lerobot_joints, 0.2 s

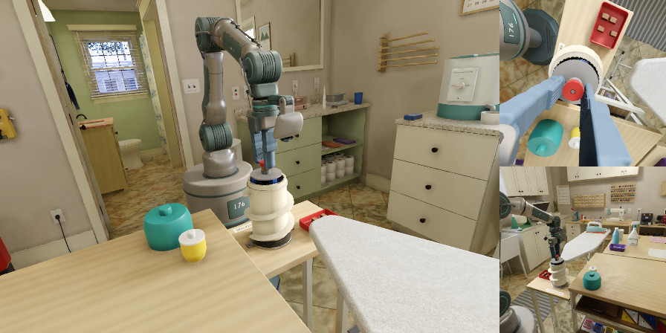R joints 18 13 103 0 64 84, 493 -148 252, 0 0 -100, 98 -21 0, 31. Torso joints 70. Camera 947 -611 481, -71 62 -34, 68 73 -9
{"j1.pos": 17.8, "j2.pos": 13.2, "j3.pos": 103.2, "j4.pos": 0.2, "j5.pos": 63.7, "j6.pos": 84.1, "grip.pos": 35, "t1.pos": 70.2}

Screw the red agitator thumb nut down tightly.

{"j1.pos": 17.8, "j2.pos": 13.4, "j3.pos": 102.9, "j4.pos": 0.2, "j5.pos": 63.9, "j6.pos": 88.1, "grip.pos": 24, "t1.pos": 70.2}
